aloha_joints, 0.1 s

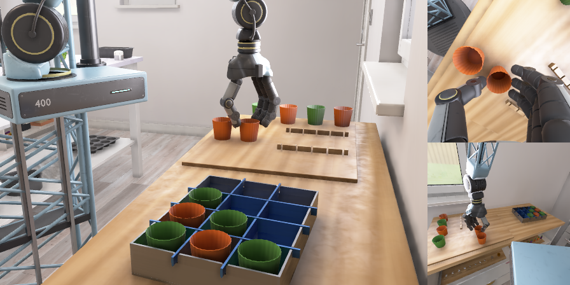R joints -57 26 -4 125 5 27 -18, 367 424 73, 1 2 -100, 39 92 2, 50, tips 0 -37 176, 30 33 178, 0 36 178, -30 34 178. Torso joints 544. Camera 1111 -466 356, -67 68 -29, 71 70 0
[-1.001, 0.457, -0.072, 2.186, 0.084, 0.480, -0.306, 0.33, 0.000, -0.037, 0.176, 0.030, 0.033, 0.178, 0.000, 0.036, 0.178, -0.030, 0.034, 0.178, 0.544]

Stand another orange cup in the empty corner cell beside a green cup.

[-1.002, 0.453, -0.072, 2.185, 0.083, 0.484, -0.305, 0.22, 0.000, -0.033, 0.175, 0.030, 0.032, 0.178, 0.000, 0.033, 0.178, -0.030, 0.033, 0.177, 0.544]
